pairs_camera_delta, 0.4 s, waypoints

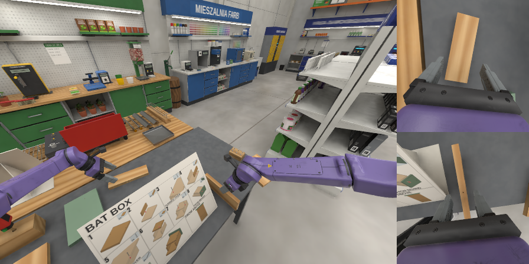R 132 252 616, -25 60 76, 73 -40 56, 50. L -455 223 708, 44 56 70, 51 49 -71, 87. Base. Head 0 35. Camera 671, 0 -82 -58

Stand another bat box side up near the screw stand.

R: position x=+0 y=+0 z=+0 | L: position x=+1 y=+43 z=+42 rotation rx=+0.6 ry=+1.3 rz=+1.1 | base forward=+0 left=+0 turn_left=+0.0
